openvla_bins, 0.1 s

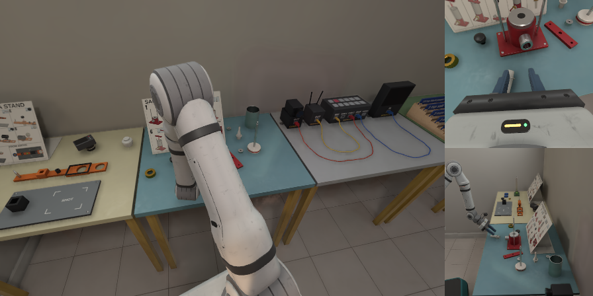R -110 127 888, 0 -2 100, 100 -5 0, 41. Base. Camera 775, 0 -74 -67

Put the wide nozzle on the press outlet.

122 129 125 127 136 137 106 128 128 128
